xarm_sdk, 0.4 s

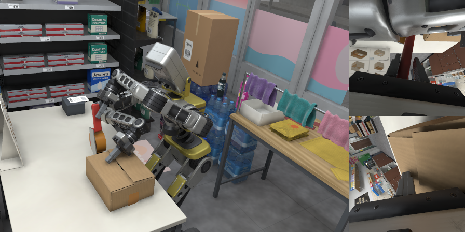R 466 98 118, 84 12 -52, -53 5 -85, 0. L 423 -97 238, 63 13 -76, 10 96 25, 32. Base. Camera 1046 1094 956, -61 -65 -46, -77 63 12
right.set_servo_cartesian([466.4, 97.9, 118.1, -121.7, 5.8, -85.6])
right.set_gripper_position(0)
left.set_servo_cartesian([422.6, -97.5, 237.5, 161.9, 36.5, 163.1])
left.set_gripper_position(247)
base.move(0.0, 0.0, 0.0)

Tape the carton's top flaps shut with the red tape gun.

right.set_servo_cartesian([469.0, 96.8, 112.2, -121.5, 5.7, -85.7])
left.set_servo_cartesian([424.2, -95.6, 234.7, 162.5, 36.4, 163.5])
left.set_gripper_position(246)
base.move(0.0, 0.1, 0.0)
